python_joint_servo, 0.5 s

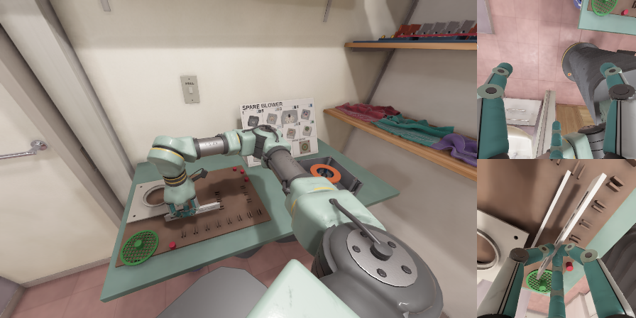R joints 85 36 -81 114 -132 119 62, 447 -145 70, 0 0 -100, -90 43 0, 1, tips 0 -12 146, 6 4 145, -4 4 145. L joints 131 54 -83 116 -108 148 -65, 319 268 346, 0 0 -100, 22 -98 0, 142, tips 0 82 147, 71 -41 147, -71 -41 147. Torso joints 327. Base. Head -42 36. Camera 91 -57 527, 60 -54 -59, -67 -74 0
right.servo_j([1.481, 0.634, -1.422, 1.990, -2.313, 2.079, 1.084])
right.gripper.move(0.001)
right.move_thumb(0.000, -0.012, 0.146)
right.move_index(0.006, 0.004, 0.145)
right.move_middle(-0.004, 0.004, 0.145)
left.servo_j([2.284, 0.948, -1.451, 2.031, -1.891, 2.584, -1.142])
left.gripper.move(0.142)
left.move_thumb(0.000, 0.082, 0.147)
left.move_index(0.071, -0.041, 0.147)
left.move_middle(-0.071, -0.041, 0.147)
torso.move(0.327)
base.move(0.000, 0.000, 0.000)
head.move(-0.731, 0.628)

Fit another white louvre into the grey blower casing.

right.servo_j([1.429, 0.991, -1.240, 2.254, -2.299, 2.228, 1.619])
right.gripper.move(0.020)
right.move_thumb(0.000, 0.010, 0.132)
right.move_index(-0.018, -0.011, 0.124)
right.move_middle(0.021, -0.011, 0.123)
left.servo_j([2.284, 0.948, -1.451, 2.030, -1.892, 2.584, -1.143])
